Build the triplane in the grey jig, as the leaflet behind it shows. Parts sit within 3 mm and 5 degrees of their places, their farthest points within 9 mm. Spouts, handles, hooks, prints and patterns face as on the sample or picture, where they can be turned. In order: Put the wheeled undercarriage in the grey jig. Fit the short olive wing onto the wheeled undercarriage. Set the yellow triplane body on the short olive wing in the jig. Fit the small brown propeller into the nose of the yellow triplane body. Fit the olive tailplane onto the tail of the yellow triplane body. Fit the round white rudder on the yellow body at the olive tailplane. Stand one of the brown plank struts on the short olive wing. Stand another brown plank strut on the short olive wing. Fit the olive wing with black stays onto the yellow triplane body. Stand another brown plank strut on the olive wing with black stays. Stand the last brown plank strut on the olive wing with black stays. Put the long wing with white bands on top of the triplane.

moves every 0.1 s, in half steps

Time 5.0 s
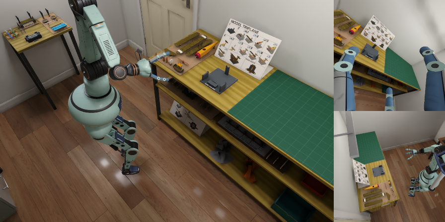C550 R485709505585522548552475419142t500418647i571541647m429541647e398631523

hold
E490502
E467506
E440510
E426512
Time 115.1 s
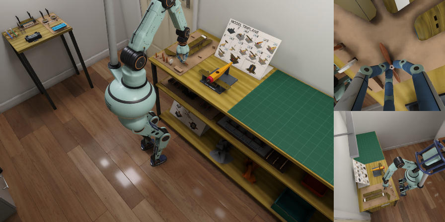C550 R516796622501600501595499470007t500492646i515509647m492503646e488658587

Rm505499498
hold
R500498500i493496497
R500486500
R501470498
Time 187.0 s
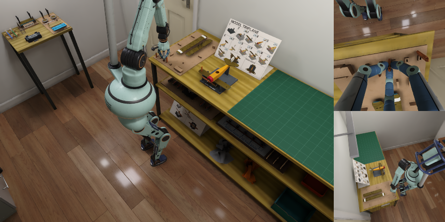C550 R481792630499600502496498600006t500489647i510506648m491505648e471652592

Rt500506497i492495495m508496495
hold
Rt500505498i495495497m502499499
Rt500504498i497494497m498501501
Ri497497498m501499500
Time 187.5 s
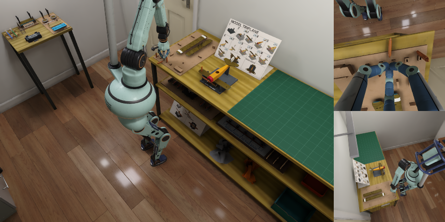C550 R481792630499600502496498600000t500491646i507504645m495503645e471652592

Rt500503499i496498498m503498499
Rt500501501i500500501m500500501
Rt500493501i507505501m492505501
hold
hold
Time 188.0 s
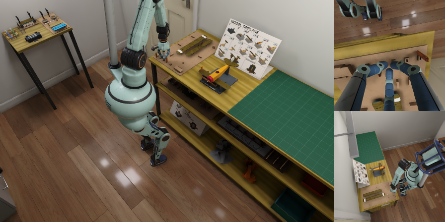C550 R481792630499600502496498600010t500486647i511507646m489506646e471652592

hold
hold
hold
hold
R500484500
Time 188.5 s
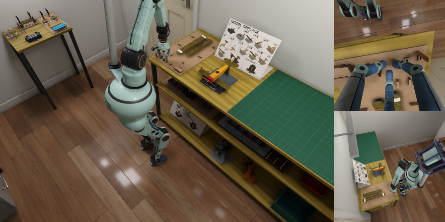C550 R481792630499600502496498600016t500484647i514508646m486508646e471652592

R500464500
R500444500
R500434500
R500438500
R498452499
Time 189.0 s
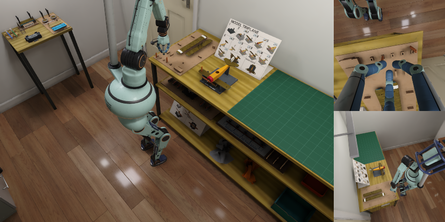C550 R481778630499600503496497600016t500484647i514508646m486508646e467644582

R500478500
R500500500
R500526500
R500544500
R500544500
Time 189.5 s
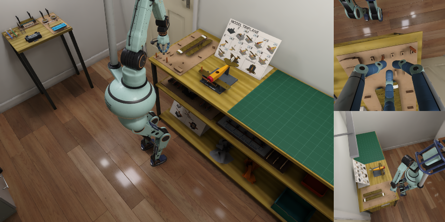C550 R480780630499600502496498600016t500484647i514508646m486508646e467645583

R500534500
R500518500500498500500
hold
hold
hold
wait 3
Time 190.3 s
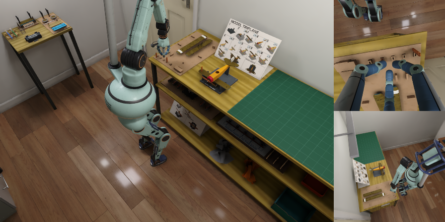C550 R480785630499600502496498600016t500484647i514508646m486508646e469647587

B497500500
B488500500
B475500500
B461500500
B450500500
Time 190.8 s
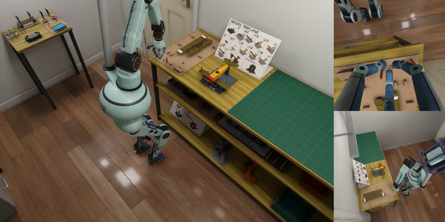C550 R472785625498600502496498600016t500484647i514508646m486508646e460647582

B443500500
B440500500
B439500500
B440500500
B445500500
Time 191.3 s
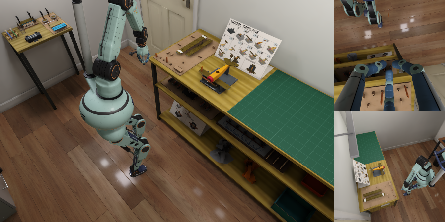C550 R441785607499600502496498600016t500484647i514508646m486508646e432647565

B452500500
B463500500
B476500500
B490500500
hold
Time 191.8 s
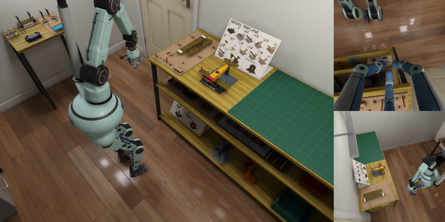C550 R428785600499600502496497600016t500484647i514508646m486508646e417647556

hold
hold
hold
hold
hold
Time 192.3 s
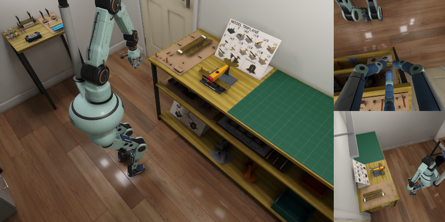C550 R429785600499600502496498600016t500484647i514508646m486508646e418647557

hold
R500502500
R498508499e500508500
R498518499e499520497
R496528498e499532493
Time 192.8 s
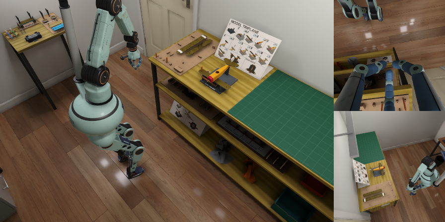C550 R429788600499600502496498600016t500484647i514508646m486508646e418649557

R498534499e498540490
R500540500500500500500e499544493
R502548501e503550499
R502552501e503550504
R500546500e502546501
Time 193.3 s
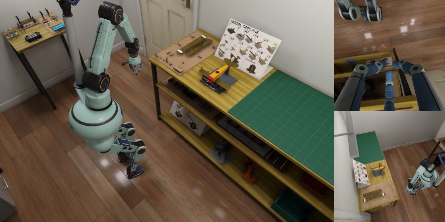C550 R429801600498600502496498600016t500484647i514508646m486508646e418662556

R500540500e501542498
R502540501e501540498
R502538501e501540498
R502540501e503540499
R500538500e503540499
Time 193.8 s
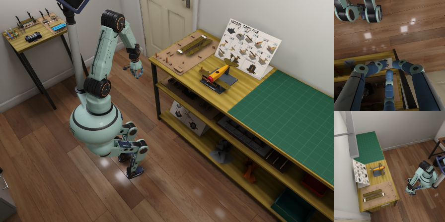C550 R429812600498600502496498600016t500484647i514508646m486508646e419673556

R500542500e502540501
R500542500e504540502
R500538500e504538500
R500538500e503538499
R500542500e504542500
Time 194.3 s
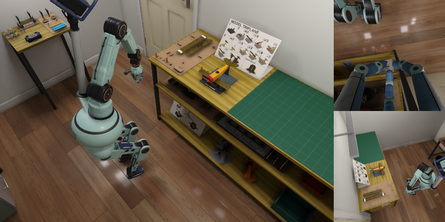C550 R429823600498600502496498600016t500484647i514508646m486508646e419684556

R502544501e506544501
R502542501e506542501
R500538500e505538498
R500538500e505540498
R502536501e506538496
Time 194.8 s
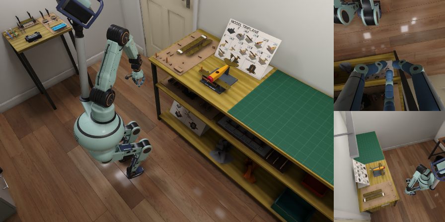C550 R429832600498600502496498600016t500484647i514508646m486508646e421695556

R500540500e505540498
R500540500e505540498
R500540500e505540498
R500536500e505538498
R500534500e504536497
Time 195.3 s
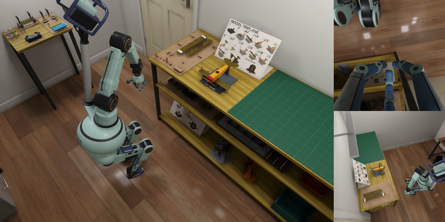C550 R429843600498600502496498600016t500484647i514508646m486508646e423706555

R500526500e502530492
R498518499e501522494
R498510499
hold
hold
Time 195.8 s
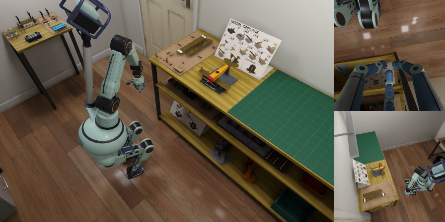C550 R429847600498600502496498600016t500484647i514508646m486508646e423710554

hold
R498516504497504501500
R494532508495508504500
R488554514493514510500
R487570516489518512500
